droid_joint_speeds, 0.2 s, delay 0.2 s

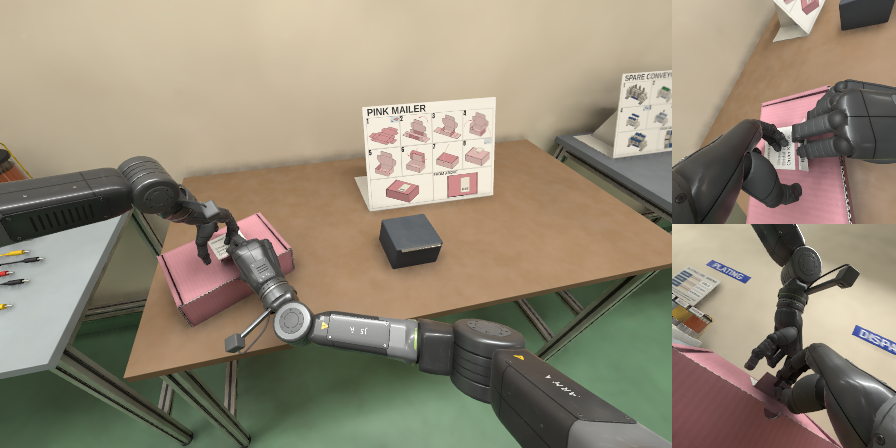R joints 49 4 -86 82 -60 -43 107, 497 217 102, 70 54 -47, 37 29 88, 0, tips 15 42 123, 24 52 125, 6 53 124, -10 43 56, -22 42 51. L joints 100 54 -111 97 82 -53 25, 509 260 101, -17 9 -98, -91 37 19, 57, tips 15 -11 124, 23 -83 125, 6 -83 125, -10 -41 66, -22 -39 59. Torso joints 337. Base. Head 0 42. Camera 81 2 575, 73 0 -68, 0 -100 0

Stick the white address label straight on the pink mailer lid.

[0.00, 0.00, 0.00, 0.00, 0.00, 0.00, 0.00, 1.00, 0.000, 0.000, 0.000, 0.000, 0.000, 0.000, 0.000, 0.000, 0.000, 0.000, 0.000, 0.000, 0.000, 0.000, 0.000, 0.00, 0.00, 0.00, 0.00, 0.00, 0.00, 0.00, 0.40, 0.000, 0.000, 0.000, 0.007, 0.003, -0.002, 0.000, 0.000, 0.000, 0.000, 0.000, 0.000, 0.000, 0.000, 0.000, 0.000, 0.000, 0.000, 0.00, 0.00, 0.00]
